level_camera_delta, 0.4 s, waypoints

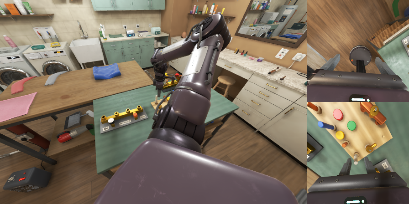R 46 488 603, 0 100 -1, -14 -1 -99, 40. L -426 281 -40, 0 100 0, 34 0 94, 110. Base. Head -70 44. Camera 615, 0 69 72, 100 0 0

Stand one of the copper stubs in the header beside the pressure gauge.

R547530541500500500500 L500500501 B500500500
